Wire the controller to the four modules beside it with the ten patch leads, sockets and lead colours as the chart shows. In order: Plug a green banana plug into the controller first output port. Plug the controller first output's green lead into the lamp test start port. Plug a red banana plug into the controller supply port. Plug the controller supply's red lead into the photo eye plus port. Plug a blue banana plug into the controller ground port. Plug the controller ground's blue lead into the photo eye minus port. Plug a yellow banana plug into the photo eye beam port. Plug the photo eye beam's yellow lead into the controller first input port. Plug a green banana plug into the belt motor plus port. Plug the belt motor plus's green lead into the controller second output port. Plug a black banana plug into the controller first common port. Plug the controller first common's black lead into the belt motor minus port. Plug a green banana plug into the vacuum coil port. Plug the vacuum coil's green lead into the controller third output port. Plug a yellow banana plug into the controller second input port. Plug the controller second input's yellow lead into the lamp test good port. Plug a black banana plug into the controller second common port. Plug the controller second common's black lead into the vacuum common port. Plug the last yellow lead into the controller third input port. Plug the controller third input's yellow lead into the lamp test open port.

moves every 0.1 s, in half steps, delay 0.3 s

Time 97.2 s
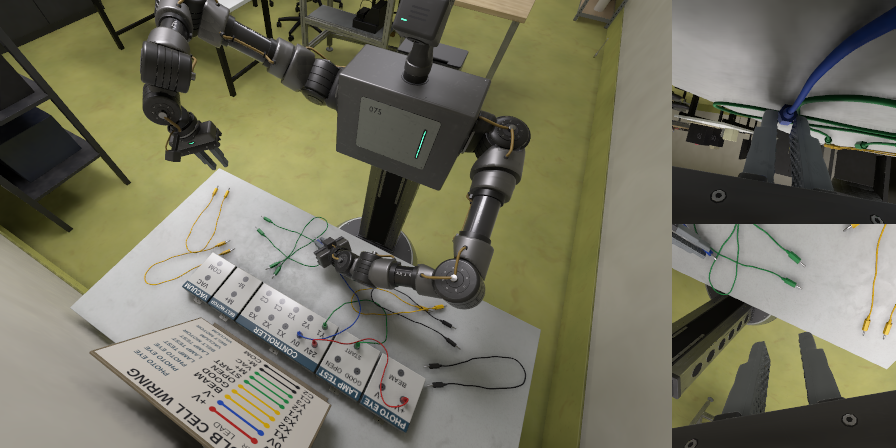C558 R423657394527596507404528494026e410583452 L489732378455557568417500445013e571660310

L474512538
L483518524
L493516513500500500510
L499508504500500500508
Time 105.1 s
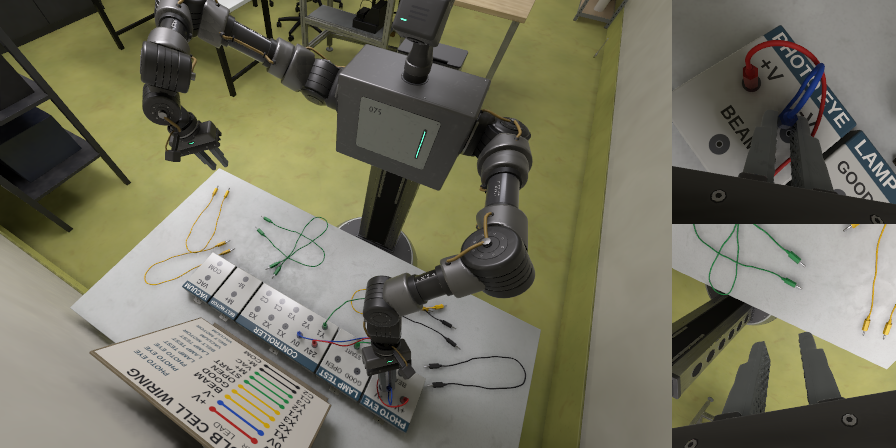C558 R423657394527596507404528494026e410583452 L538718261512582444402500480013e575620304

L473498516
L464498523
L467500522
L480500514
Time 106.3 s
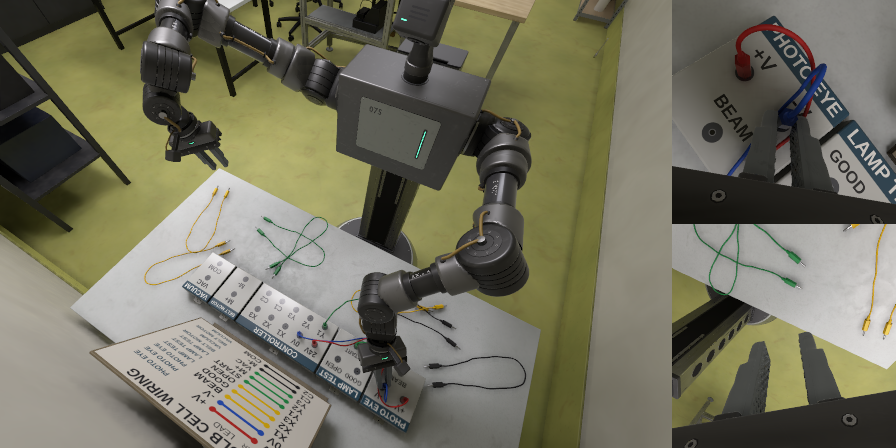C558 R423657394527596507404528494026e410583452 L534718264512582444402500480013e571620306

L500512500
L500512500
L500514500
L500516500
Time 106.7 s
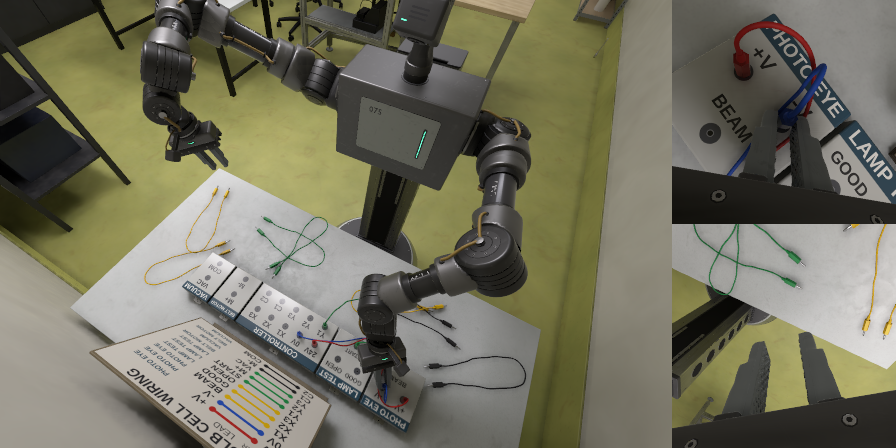C558 R423657394527596507404528494026e410583452 L534719263512582444402500480013e571621306

L500516500
L499516502
L500520500
L500524500
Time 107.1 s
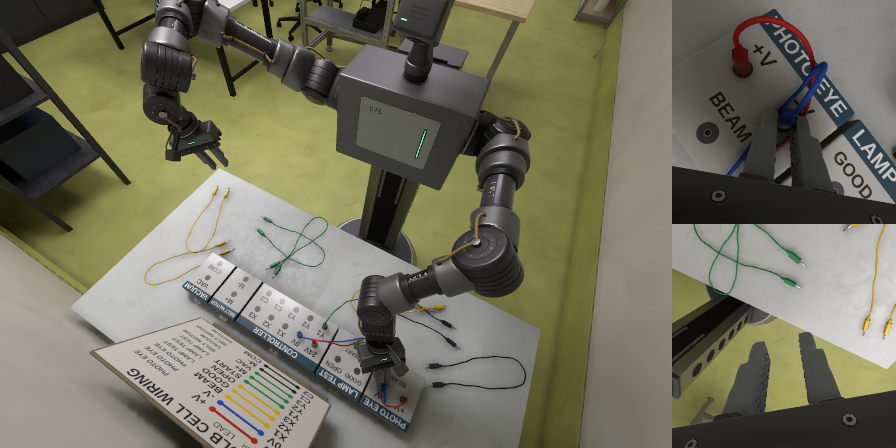C558 R423656395527596507404528494026e410583452 L534721263512582443402500480013e570623306

L500526500
L499502497500500500500
L501504498502500501500
hold
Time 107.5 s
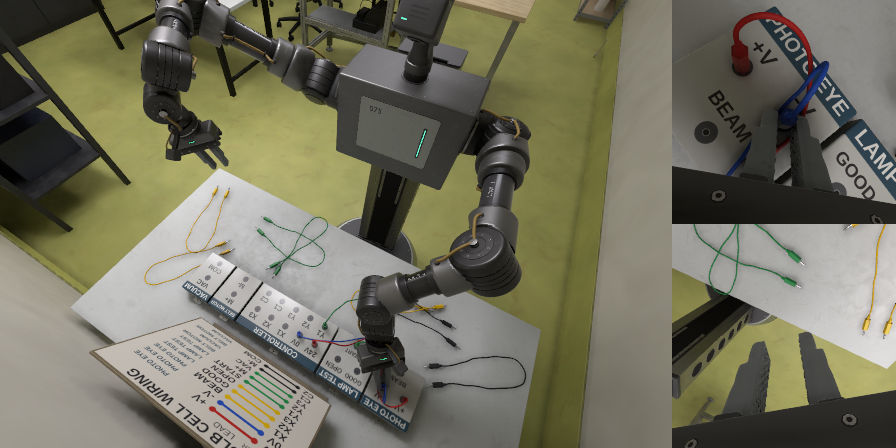C558 R423656395527596506404528494026e410583452 L534722263512581442402500479013e570624306

L500504500
hold
hold
L500502500502502501500
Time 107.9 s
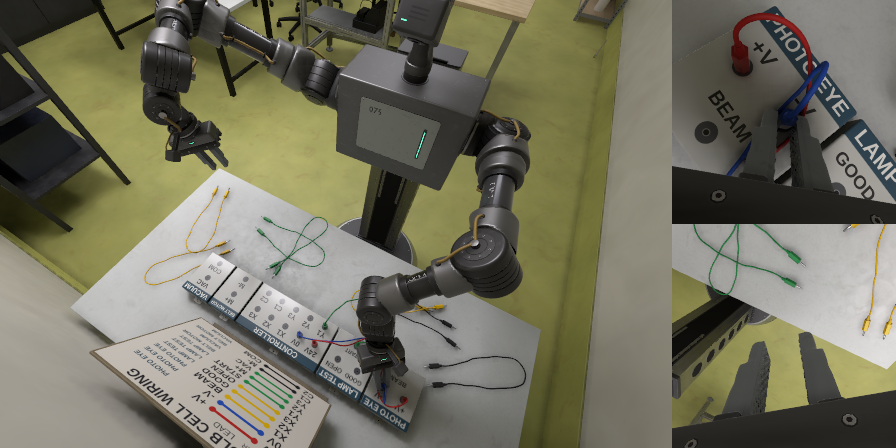C558 R423657395527596507404528494026e410583452 L534722263512581443402500479013e570624306

L499500502
L499498502
hold
hold
L499498502500500500510
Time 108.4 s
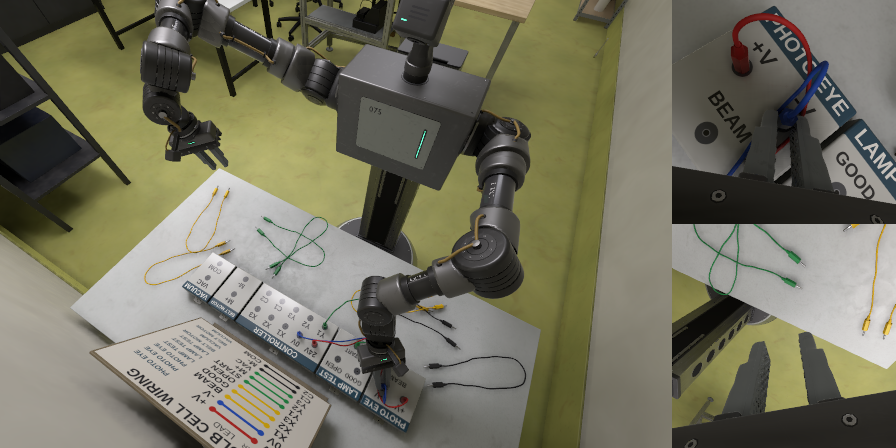C558 R423657394527596507404528494026e410583452 L534722263511582443402500480013e570623306

L499498502500500500506
hold
hold
hold
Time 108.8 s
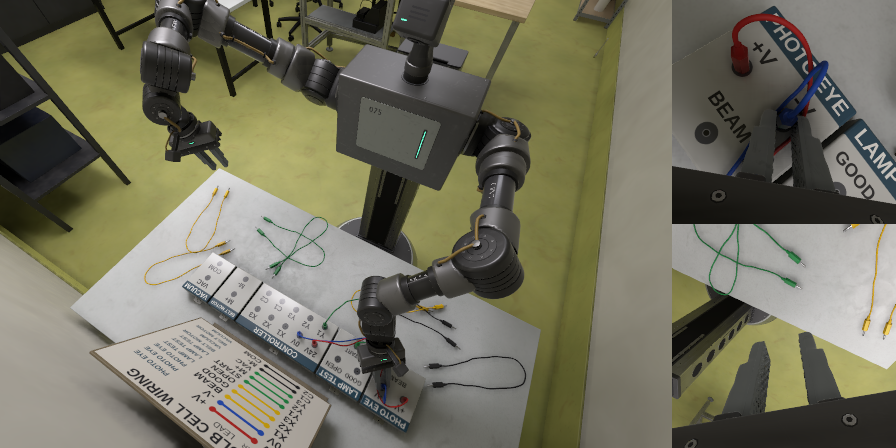C558 R423656394527596507404528494026e410583452 L534722264511582443402500480023e570623306

L501496498
L501492498
hold
hold
L500500500500500500481
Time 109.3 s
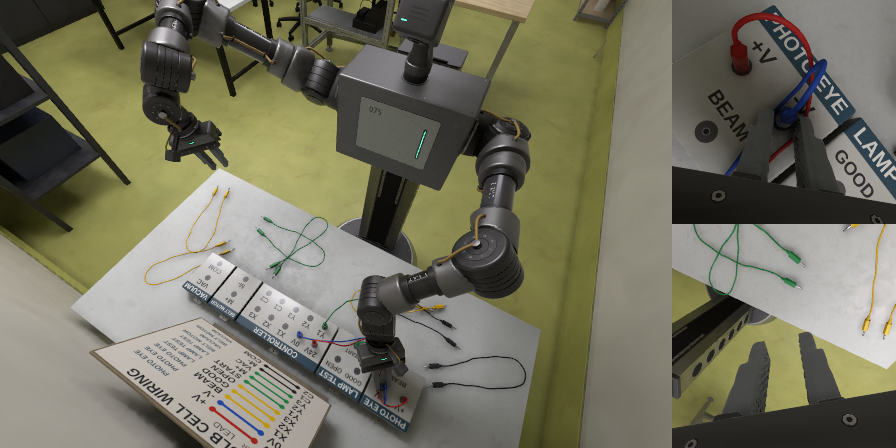C558 R423657394527596507404528494026e410583452 L534721263511582443402500480019e570623306

hold
hold
hold
hold
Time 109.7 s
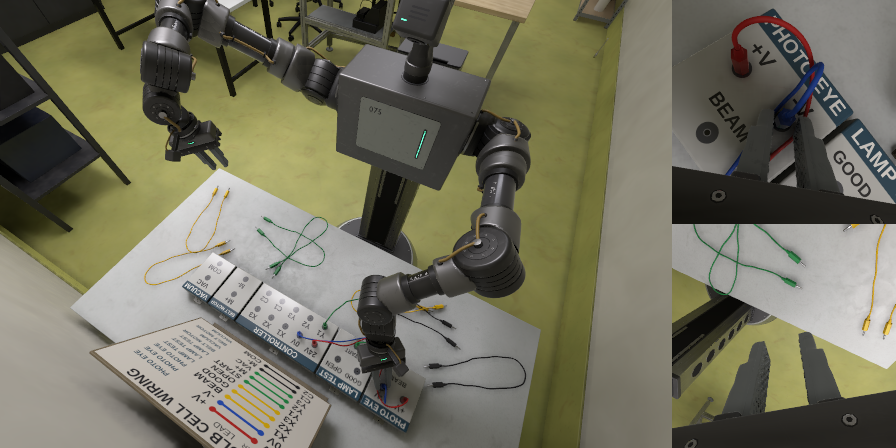C558 R423657394527596507404528494026e410583452 L534721263511582443402500480015e571622306

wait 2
L502502501501500498500
L501504503
L501508503
L501512503
L502516501
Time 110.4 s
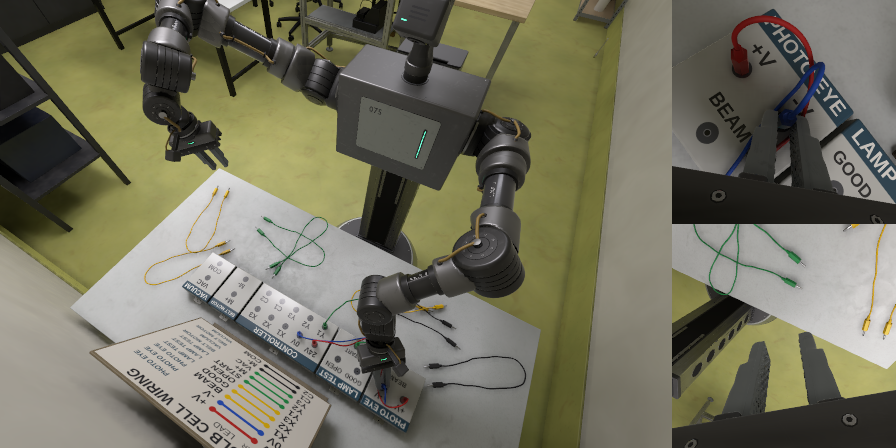C558 R423657394527596507404528494026e410583452 L534721263512582443402500480012e570622306

L502518501
L502518501
L502522501
L502524501
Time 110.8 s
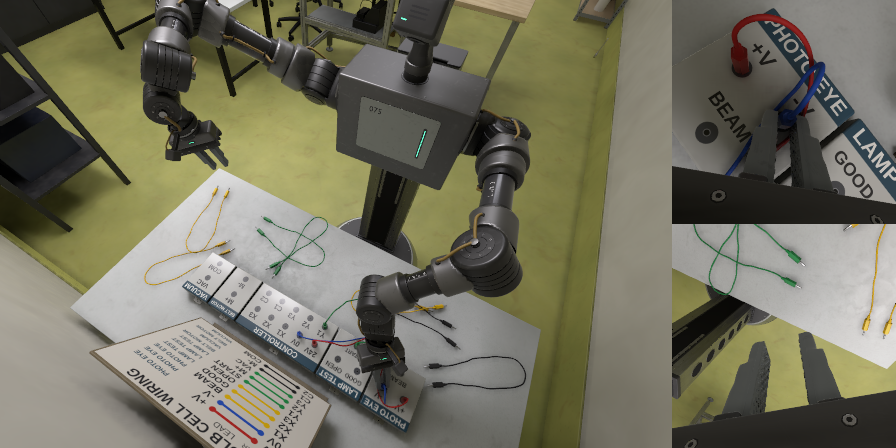C558 R423656395527596507404528494026e410583452 L534721263512581443402500480012e570623306

L502528501
L501504498502500501500
L501502498504500501500
hold
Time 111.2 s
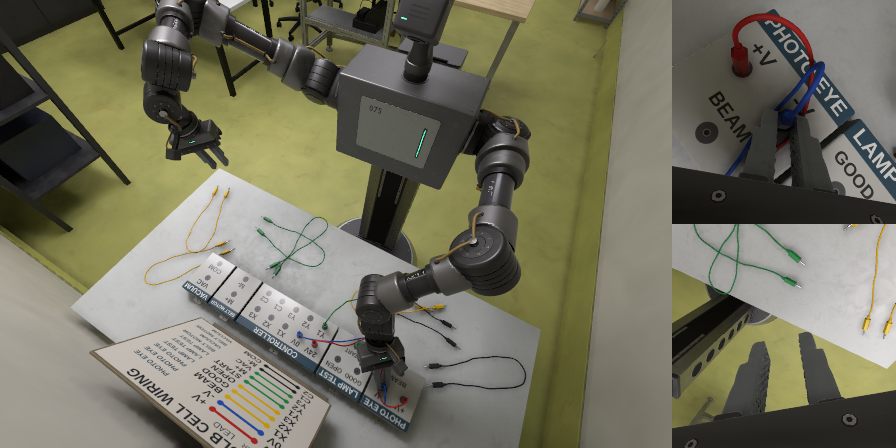C558 R423656395527596506404528494026e410583452 L534722263512580442402500480013e569624306

hold
L500502500500500500500
hold
L499502502503500499500
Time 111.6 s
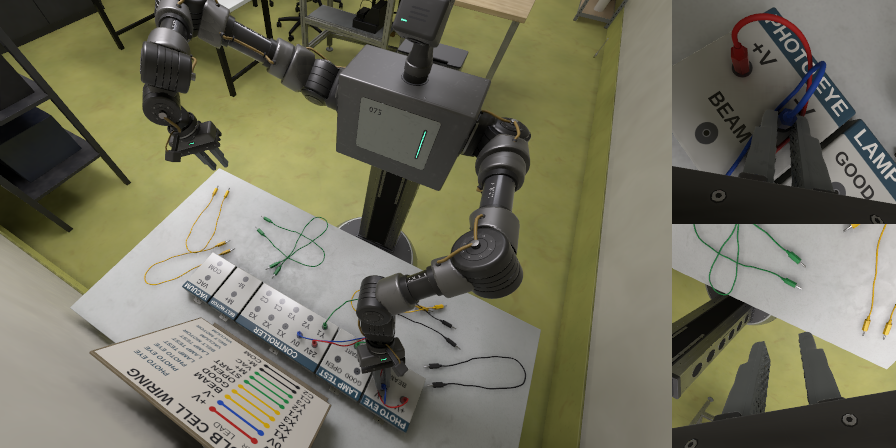C558 R423657395527596507404528494026e410583452 L534722263512581443402500480013e570623306

L501498503
hold
L501496503502500501500
hold
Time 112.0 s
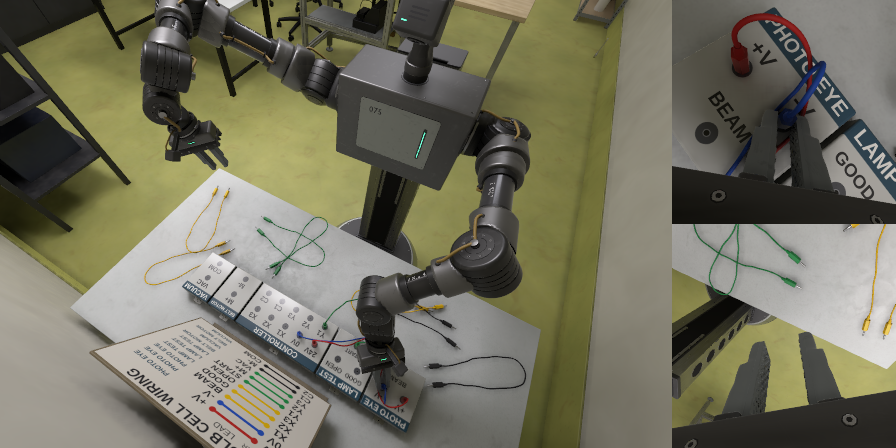C558 R423657394527596507404528494026e410583452 L534722263512581443402501480013e570623306

hold
L501496503500500500513
hold
hold
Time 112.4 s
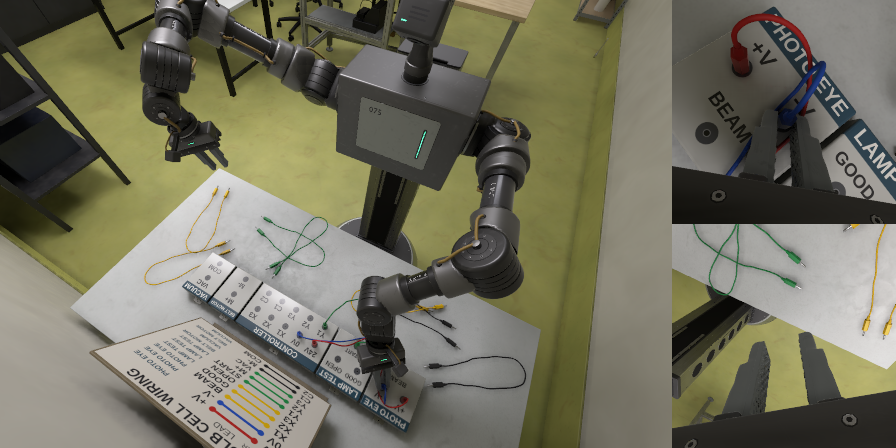C558 R423657394527596507404528494026e410583452 L534722263512582444402500480013e570623306

hold
L499492504
L497466516
L495436532501496503500
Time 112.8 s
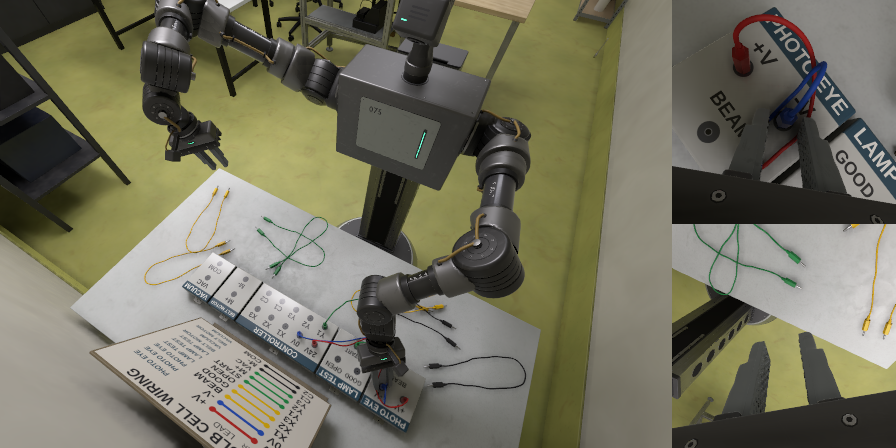C558 R423656395527596507404528494026e410583452 L534721264512582444402500480026e570623306

L499414546500486506500
L504416550500470513500
L511436542498446523500e495450513
L516464533498424531500e488462515
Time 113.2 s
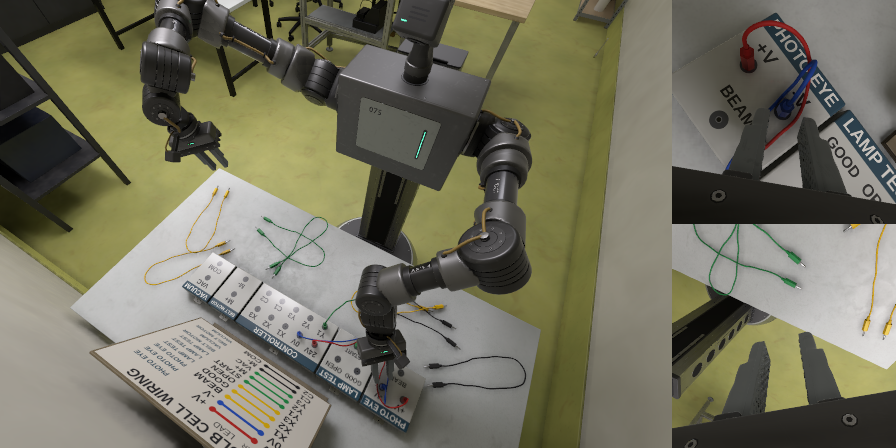C558 R423657394527596507404528494026e410583452 L534710269512582444403498477026e571614306

L519482530497414533500e481470517
L519490530495410532500e482478515
L522494529491410531500e482480515
L524498530487410530500e479480516
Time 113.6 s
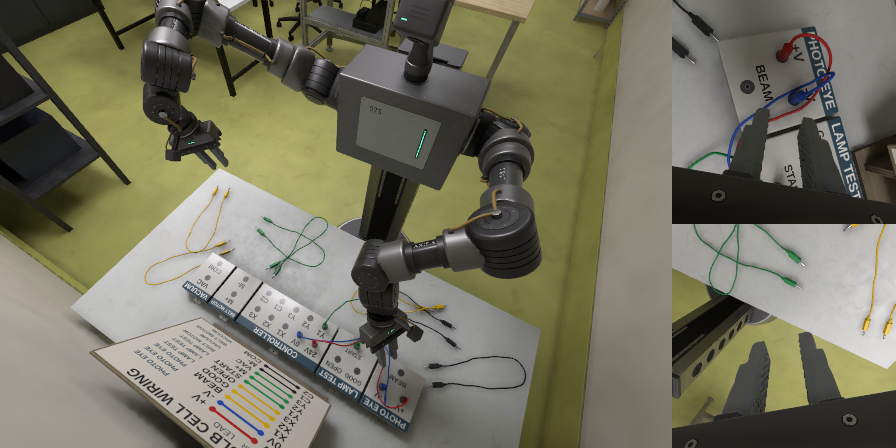C558 R423657394527596507404528494026e410583452 L536701277521585451426480435026e570606309

L525502530484412526500e480486514
L526506528483410524500e486494510
L526508528482410521500e487498508
L526508528478410520500e490502505
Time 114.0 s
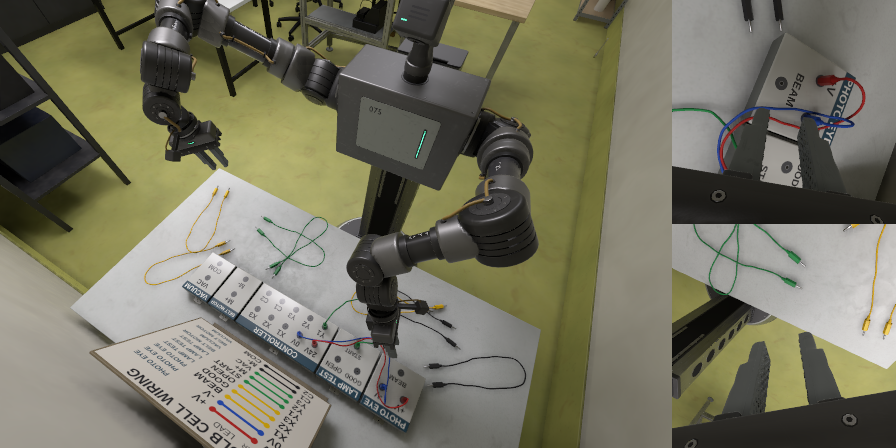C558 R423656394527596507404528494026e410583452 L541700283531586460484464408026e566602312

L527510531477410517500e494508500
L529512531476410515500e491510501
L530512530473410512500e490508503
L529514531469410508500e488508504
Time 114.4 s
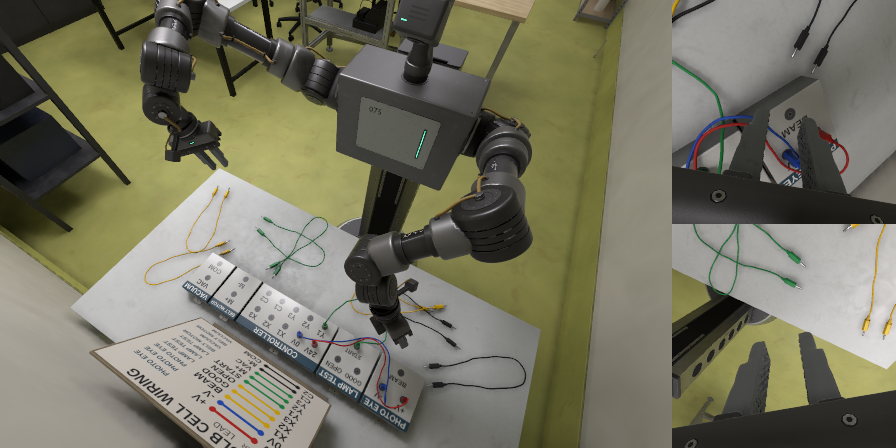C558 R423657394527596507404528494026e410583452 L546702289540587471546453425026e564602313

L529514531468412506500e494514498
L531516532466412505500e494510500
L531516532465414503500e496512499
L533516533462412499500e494518498
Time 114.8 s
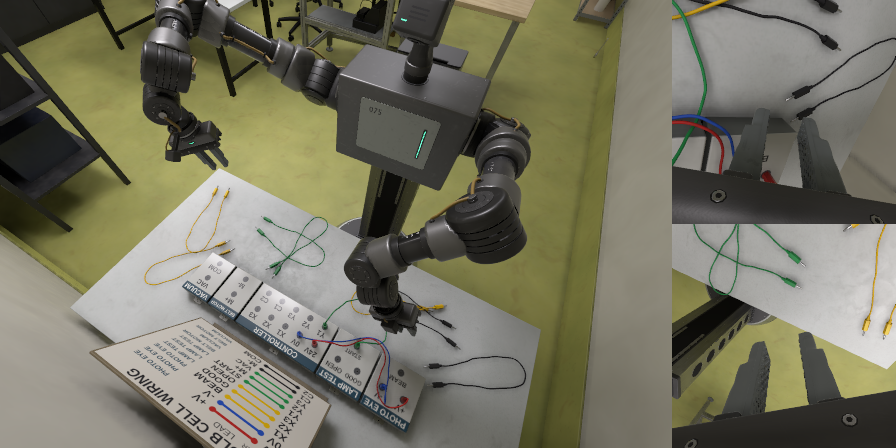C558 R423656394527596507404528494026e410583452 L552705296550585482582447478026e562604313

L533516533461414497500e497516497
L533518533460416494500e500522494
L532518535458416492500e497518497
L534520535457416489500e500524494
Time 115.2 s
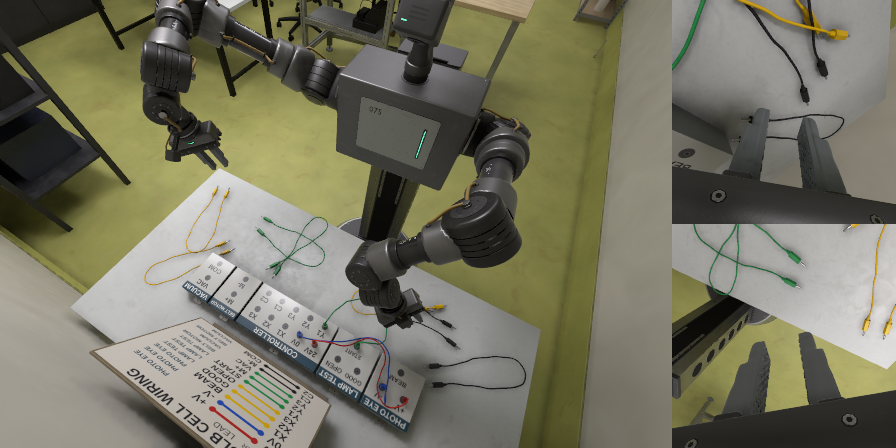C558 R423657394527596507404528494026e410583452 L559708302557582493576451543026e562607313

L536524536457418485500e498528495
L535528533455422484500e498536493
L536532532455426482500e503540491
L535536527459434483500
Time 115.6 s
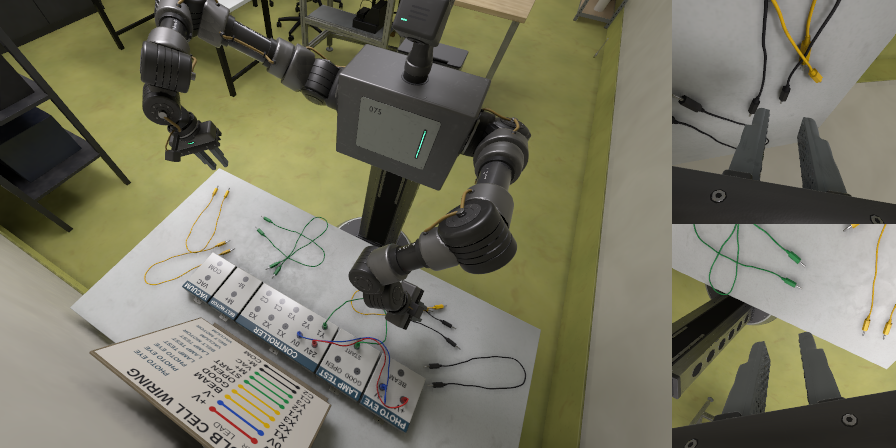C558 R423657394527596507404528494026e410583452 L566712309564577505532468589026e561612312

L533544522467448484500
L526540516478466490500
L516524510489484494500
L505508504
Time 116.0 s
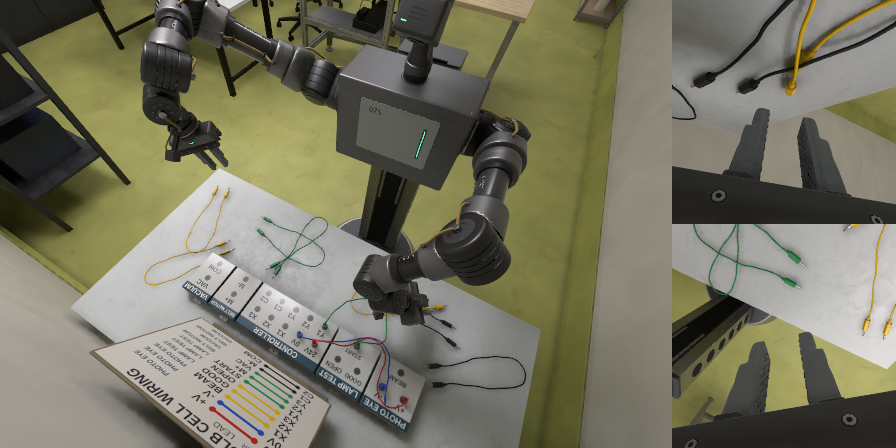C558 R423657394527596507404528494026e410583452 L573720315568572514485495599026e563621309

hold
hold
L514504503501502504500
L530508506499502510500
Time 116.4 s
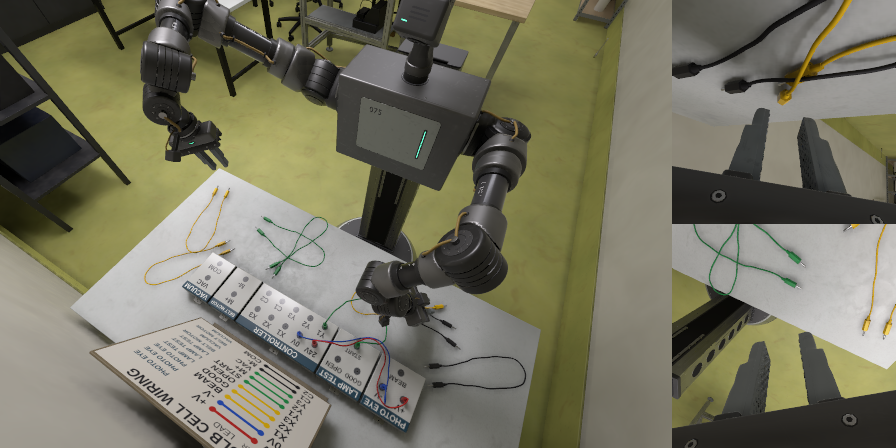C558 R423657394527596507404528494026e410583452 L575723316569570516478500598026e564625309

L540514508497502516500
L540516508495502520500
L535522508496502524500
L531526509496502524500
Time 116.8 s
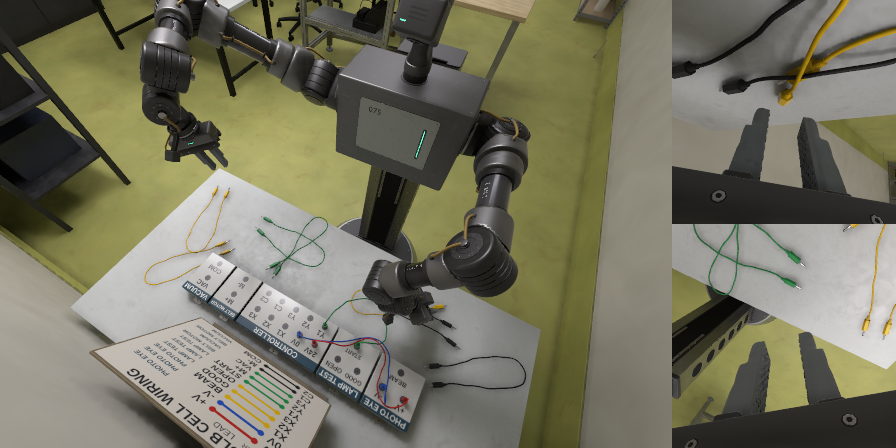C558 R423657394527596507404528494026e410583452 L580725317565575514479500598026e571624305

L523530506497500516500
L516530503
L508526503e515532495
L504518501e512528496
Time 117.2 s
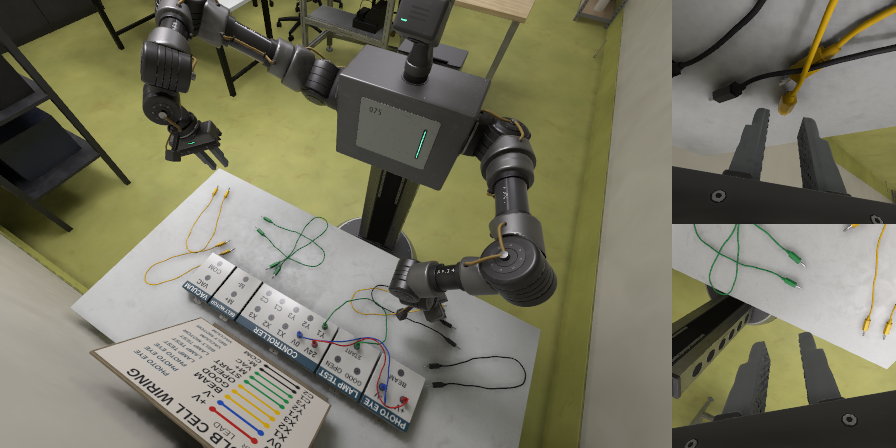C558 R423656394527596507404528494026e410583452 L586730319554584511480500598026e585624301

L502510501e510518495
Le500504500
hold
L500498500500500500474
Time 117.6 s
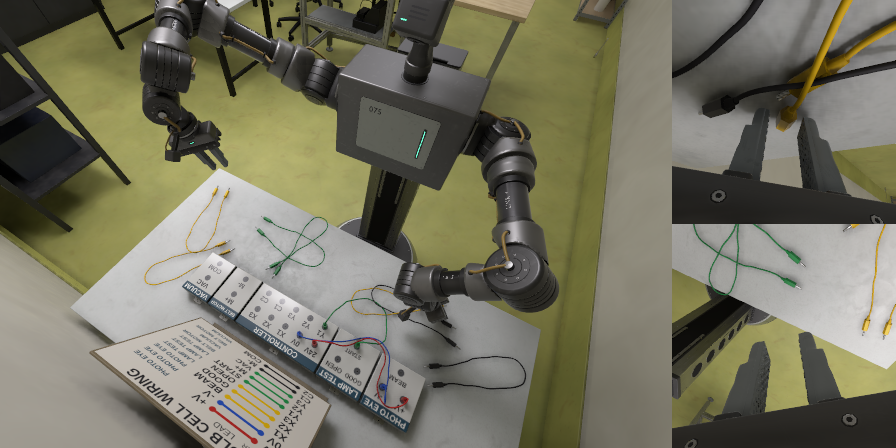C558 R423657394527596507404528494026e410583452 L587734319553584511480500598026e587629300

hold
L500500500
hold
L500498500
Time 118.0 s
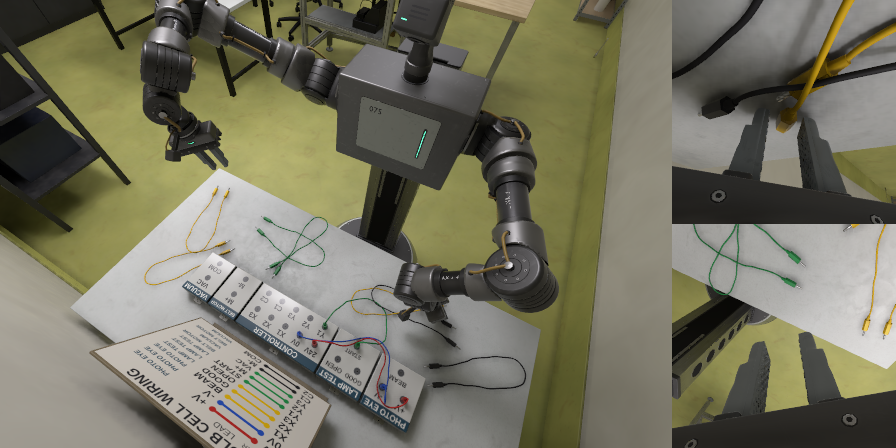C558 R423657394527596507404528494026e410583452 L587734319553584511480500598013e587629300

L502492501
L506484502
L513482507
L520486509
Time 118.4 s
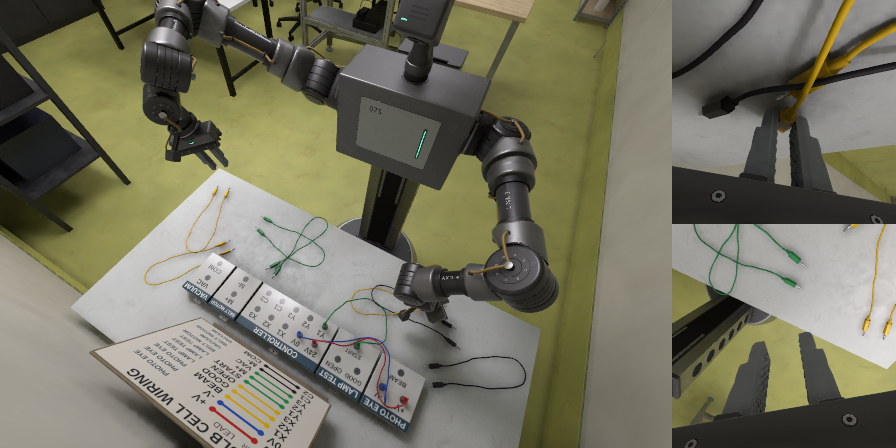C558 R423657394527596507404528494026e410583452 L587733319553584511480500598012e587628300

L524498511
L523508508
L516516508
L509518503500500500510
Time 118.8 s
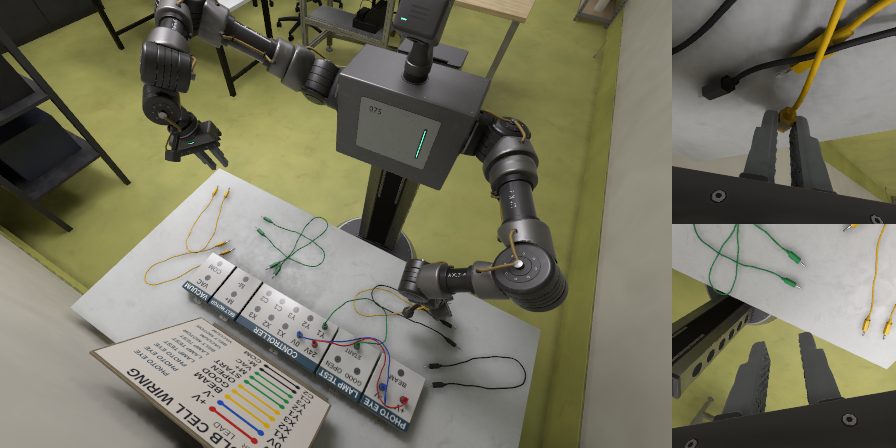C558 R423657394527596507404528494026e410583452 L591731320553584511480500598012e590626299

L504512501500500500509
hold
hold
L500500500
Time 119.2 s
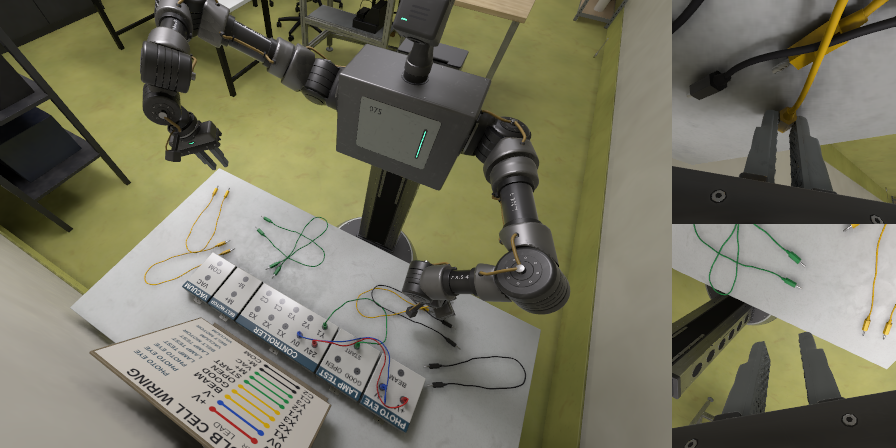C558 R423657394527596507404528494026e410583452 L593734321553584511480500598014e592629299

L498504499
L498508499500500500479
hold
hold
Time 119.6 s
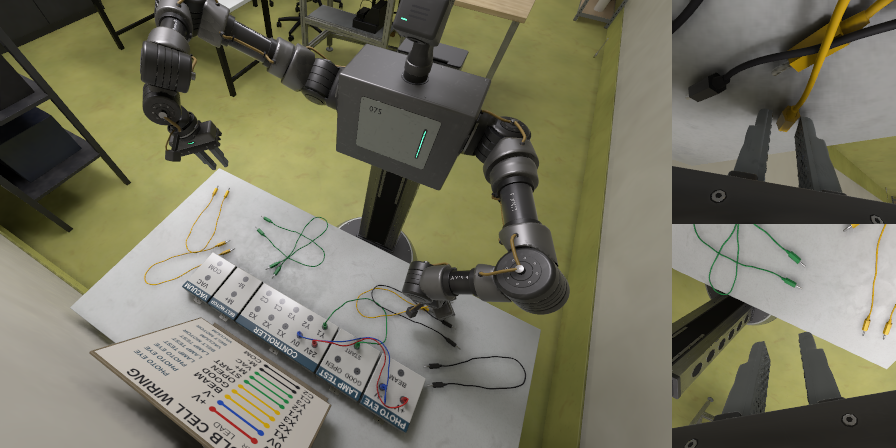C558 R423657394527596507404528494026e410583452 L593734321553584511480500598021e592629299

hold
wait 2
L493468502
L485432501501502503500
L468398499504506506500
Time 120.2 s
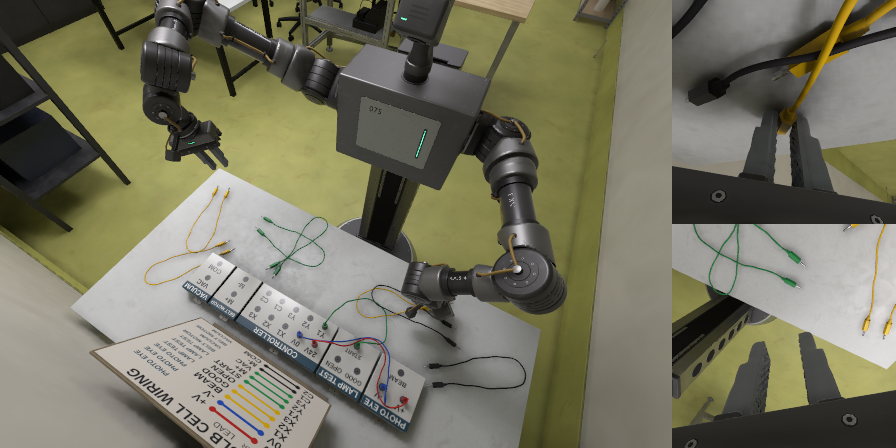C558 R423657394527596507404528494026e410583452 L593735321554584511480500598013e591630299

L453386500508510507500e497402514
L439378500511516510500e495390521
L432378501514520514500e497396527
L430380501516524516500e498392535
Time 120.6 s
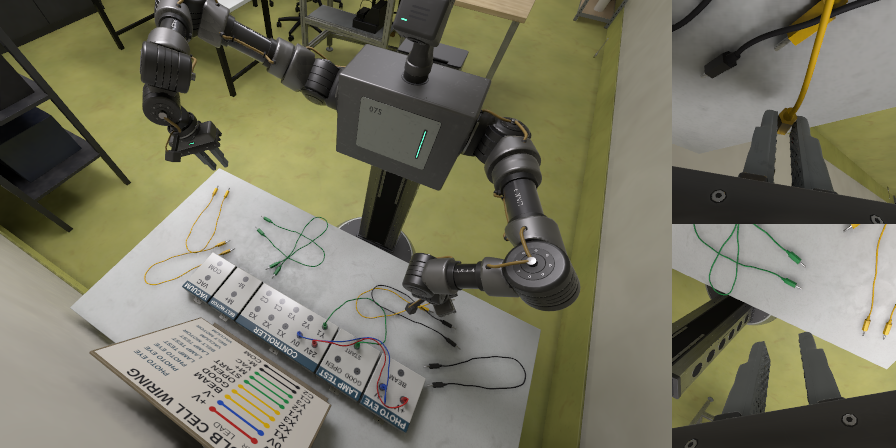C558 R423657394527596507404528494026e410583452 L588720321551585511483497598013e592614300

L430378501515526518500e494382547
L432376501516528521500e503388552
L435376503516530521500
L444376502515532522500
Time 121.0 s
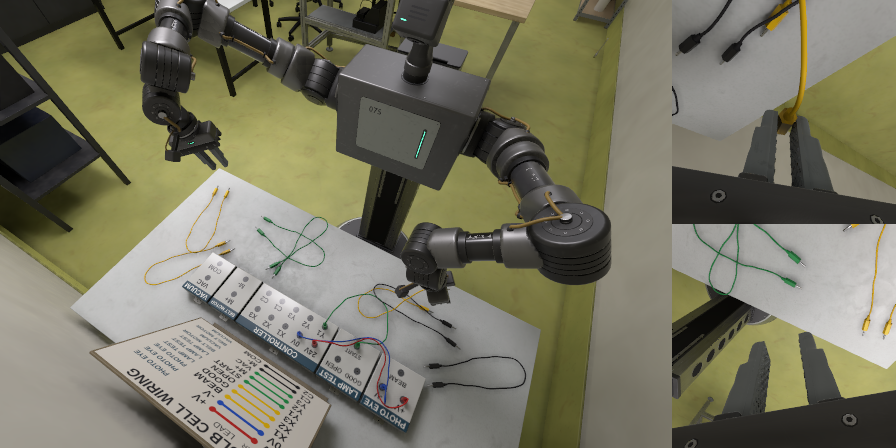C558 R423657394527596507404528494026e410583452 L575695321544589512499487599013e592592307

L451372500515534524500
L460372501515536524500e534424554
L463370502514538526500e532422564
L467368503513542528500e534418578
